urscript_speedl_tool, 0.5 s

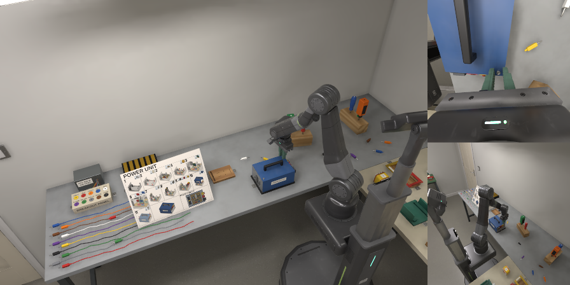R 283 1358 1351, 0 100 0, -49 0 87, 18. Base. Camera 1470, -5 67 74, 100 8 0

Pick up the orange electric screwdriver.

speedl(in_tool([-0.001, -0.001, -0.044, 0.00, 0.00, 0.00]), a=5)
rq_move(214)
set_base([0.000, 0.000, 0.000])
